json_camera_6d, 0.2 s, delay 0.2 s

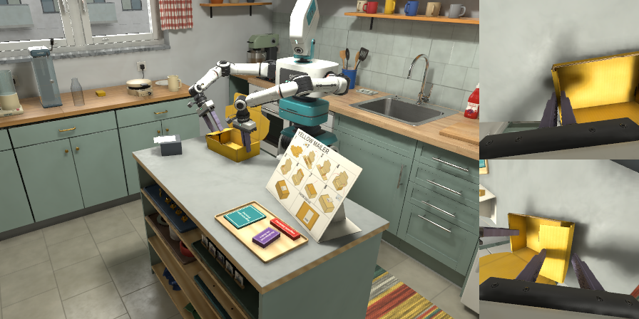R -124 -161 2039, 47 88 7, -52 21 83, 66. L 40 -54 1878, 12 85 51, -66 -32 68, 9. Base. Camera 808, 0 -90 -43
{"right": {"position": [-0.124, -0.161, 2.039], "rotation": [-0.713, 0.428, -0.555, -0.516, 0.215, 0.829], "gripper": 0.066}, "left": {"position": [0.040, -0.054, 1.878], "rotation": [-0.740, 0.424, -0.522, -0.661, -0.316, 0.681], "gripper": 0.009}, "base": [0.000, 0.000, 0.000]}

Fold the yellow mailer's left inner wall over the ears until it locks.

{"right": {"position": [-0.123, -0.158, 2.038], "rotation": [-0.713, 0.427, -0.556, -0.518, 0.213, 0.828], "gripper": 0.066}, "left": {"position": [0.040, -0.054, 1.878], "rotation": [-0.743, 0.423, -0.519, -0.658, -0.316, 0.684], "gripper": 0.000}, "base": [0.000, 0.000, 0.000]}
